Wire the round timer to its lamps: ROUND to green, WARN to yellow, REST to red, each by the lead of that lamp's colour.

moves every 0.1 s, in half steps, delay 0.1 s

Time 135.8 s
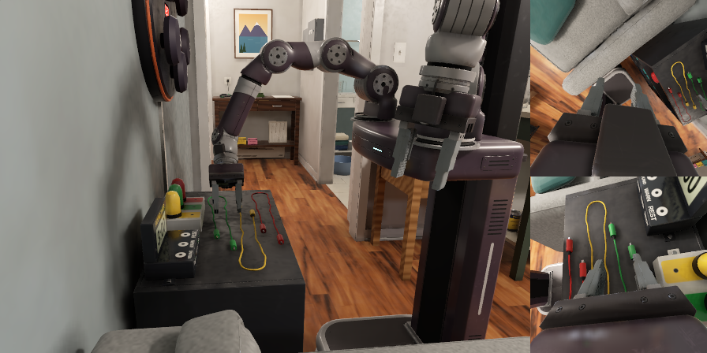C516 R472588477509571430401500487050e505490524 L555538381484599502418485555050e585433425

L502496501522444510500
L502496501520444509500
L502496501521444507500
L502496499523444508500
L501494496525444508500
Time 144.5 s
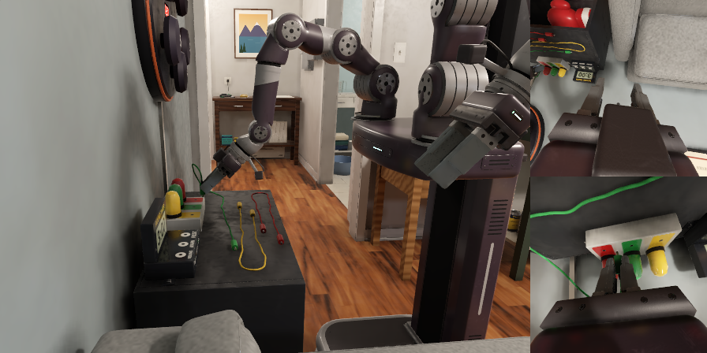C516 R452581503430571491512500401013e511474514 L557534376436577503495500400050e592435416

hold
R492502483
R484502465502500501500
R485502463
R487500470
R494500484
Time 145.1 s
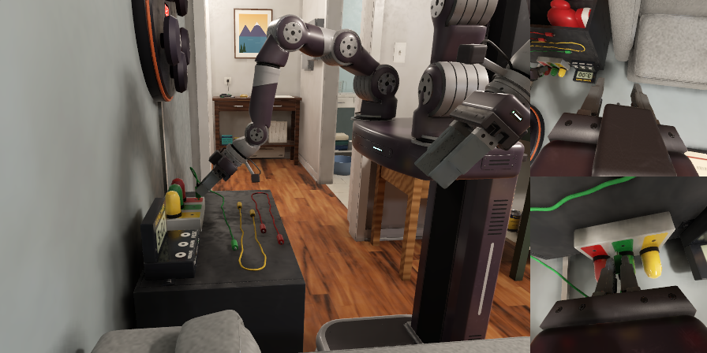C516 R449582497430571492511501401013e511477509 L557534376436577503495500400050e592435416

R499498496
hold
hold
hold
R498510501
R494520500
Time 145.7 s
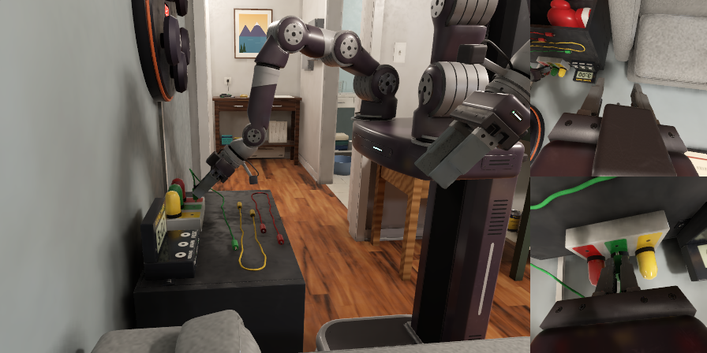C516 R448582495430571492512500401013e511478509 L557534376436577503495500400050e592435416

R496520501
R499514502
R501514502
R504516501
R506522502
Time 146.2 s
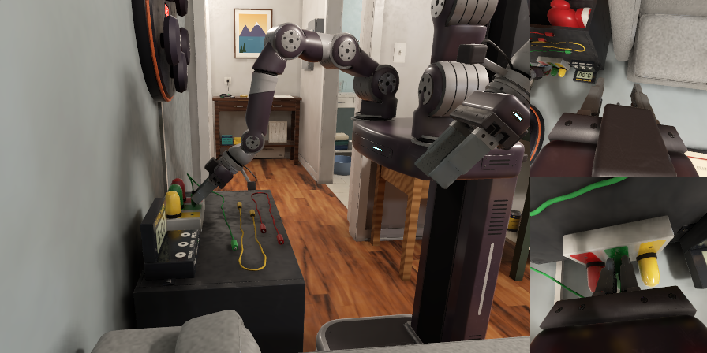C516 R447587495429570492511500401013e510482508 L557534376436577503495500400050e592435416

R506526502499498498500
R508528502499498496500
R508526502
hold
R508522502
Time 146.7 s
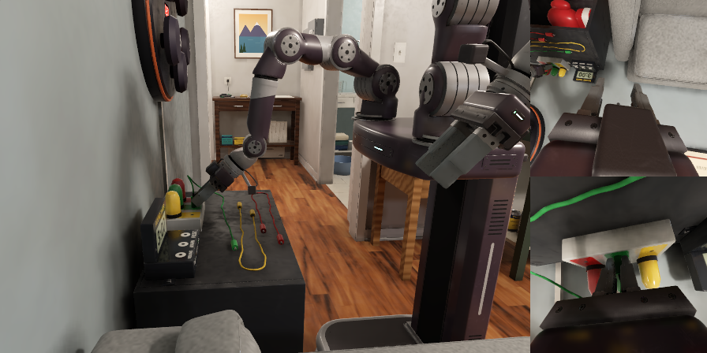C516 R447588495427568491512500401013e509484508 L557534376436577503495500400050e592435416

R506512502
R504502501
R504498501
R504494501
hold
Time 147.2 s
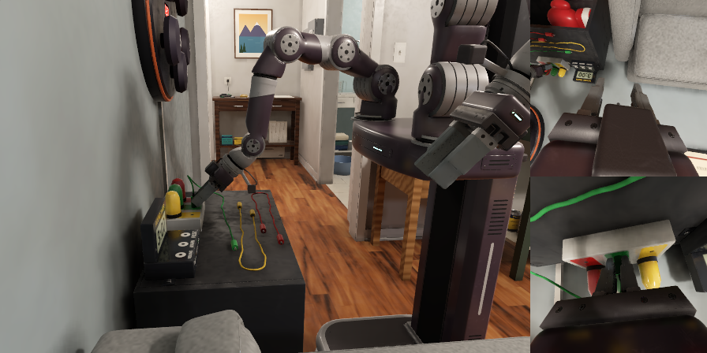C516 R447588495429570491512500401013e509483508 L557534376436577503495500400050e592435416

hold
R502496501
hold
hold
hold
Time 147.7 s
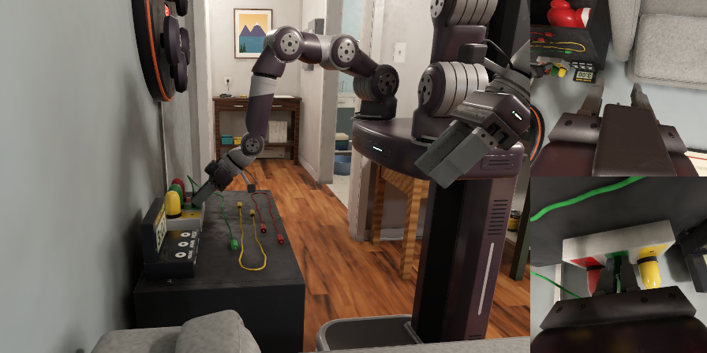C516 R447588495430571491512500401013e509483508 L557534376436577503495500400050e592435416

R502498501
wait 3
R501498502500500500514
hold
hold
R512490501499500498500
R527478501498502493500
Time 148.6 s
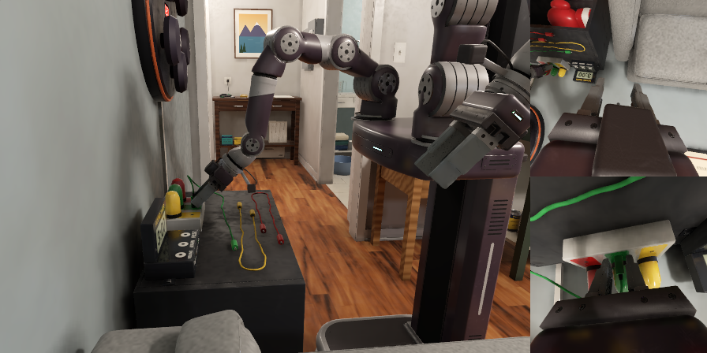C516 R447588495430571492512500401027e510482508 L557534376436577503495500400050e592435416

R547464494490514483500
R565454482479528468500
R570454471471538459500
R564462459466542456523
R554472450464542455500
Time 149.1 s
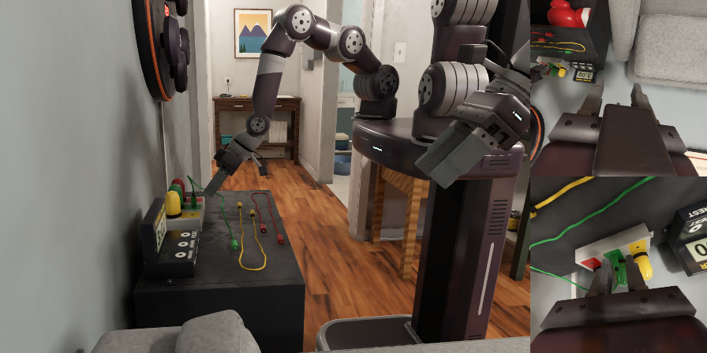C516 R462579490447584492489483402027e518465507 L557534376436577503495500400050e592435416

R548480444462542457500
R540488440462542457500
R536494441462540455500
R530500442462536455500
R526506441464536455500
